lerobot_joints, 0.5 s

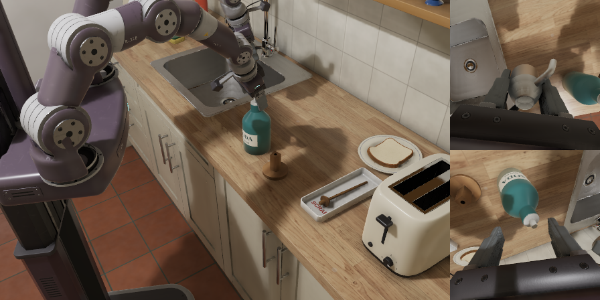R joints -36 35 43 54 23 25 -6, 501 180 216, 24 38 -89, -43 87 25, 73. L joints 23 29 25 84 -1 21 156, 529 388 254, 31 14 -94, -1 -99 -15, 47. Torso joints 929. Base. Camera 342 -906 907, 4 78 -63, 99 -11 -6
{"right_j1.pos": -36.2, "right_j2.pos": 35.2, "right_j3.pos": 42.6, "right_j4.pos": 54.1, "right_j5.pos": 22.9, "right_j6.pos": 24.9, "right_j7.pos": -6.5, "right_grip.pos": 78, "left_j1.pos": 22.8, "left_j2.pos": 29.0, "left_j3.pos": 25.2, "left_j4.pos": 84.3, "left_j5.pos": -0.8, "left_j6.pos": 21.4, "left_j7.pos": 156.2, "left_grip.pos": 50, "t1.pos": 928.7, "forward.pos": 0.0, "left.pos": 0.0, "turn_left.pos": 0.0}

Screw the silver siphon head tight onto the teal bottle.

{"right_j1.pos": -25.3, "right_j2.pos": 31.8, "right_j3.pos": 52.7, "right_j4.pos": 52.8, "right_j5.pos": 65.3, "right_j6.pos": 34.5, "right_j7.pos": -7.7, "right_grip.pos": 86, "left_j1.pos": 22.8, "left_j2.pos": 28.9, "left_j3.pos": 25.2, "left_j4.pos": 84.4, "left_j5.pos": -0.8, "left_j6.pos": 21.3, "left_j7.pos": 156.1, "left_grip.pos": 40, "t1.pos": 928.8, "forward.pos": -0.1, "left.pos": -0.1, "turn_left.pos": 0.0}
